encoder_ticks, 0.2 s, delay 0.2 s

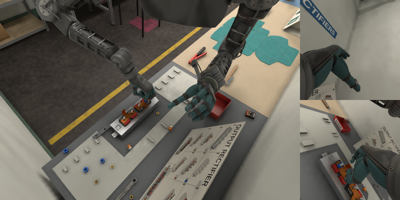R joints 37 60 -90 132 31 -38 -9, 259 -83 100, 20 -1 -98, 2 100 0, 14, tips 17 26 106, 17 67 108, 6 43 72, -10 41 64. L joints -25 3 -15 134 35 0 4, 460 93 395, 77 -62 -15, -50 -44 -75, 96, tips 15 12 123, 21 -106 124, 4 -106 125, -13 -107 122. Torso joints 487. Base. Camera 745 87 805, -56 -16 -81, -30 95 3
2465,2726,1020,3553,2405,1615,1942,14,17,26,106,17,67,108,6,43,72,-10,41,64,1767,2084,1879,3573,2450,2045,2099,96,15,12,123,21,-106,124,4,-106,125,-13,-107,122,487,0,0,2048

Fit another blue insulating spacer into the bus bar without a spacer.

2624,2717,961,3470,2766,1640,1780,15,17,26,106,17,68,108,6,43,73,-10,40,66,1766,2082,1880,3575,2450,2042,2098,96,15,12,123,21,-106,124,4,-106,125,-13,-107,122,486,0,0,2048
